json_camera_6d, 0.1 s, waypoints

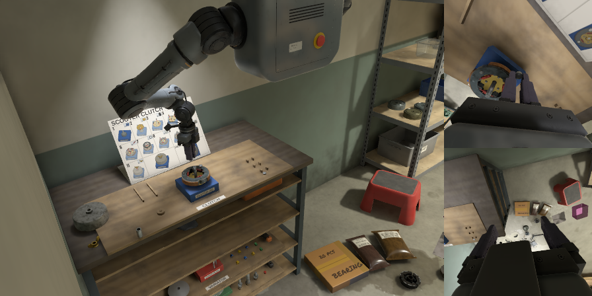R 374 -459 1766, 7 86 50, 84 -32 44, 94. L -133 34 1485, 7 86 51, 45 -48 75, 14. Base. Camera 899, -7 -86 -50
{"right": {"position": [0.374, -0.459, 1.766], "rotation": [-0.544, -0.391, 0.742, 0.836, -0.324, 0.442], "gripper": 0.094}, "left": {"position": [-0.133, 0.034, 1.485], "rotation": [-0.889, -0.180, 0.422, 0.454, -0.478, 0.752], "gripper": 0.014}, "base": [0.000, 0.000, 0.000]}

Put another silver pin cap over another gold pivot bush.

{"right": {"position": [0.374, -0.459, 1.766], "rotation": [-0.544, -0.390, 0.743, 0.836, -0.325, 0.442], "gripper": 0.094}, "left": {"position": [-0.150, 0.070, 1.430], "rotation": [-0.890, -0.177, 0.420, 0.451, -0.474, 0.756], "gripper": 0.000}, "base": [0.000, 0.001, 0.000]}
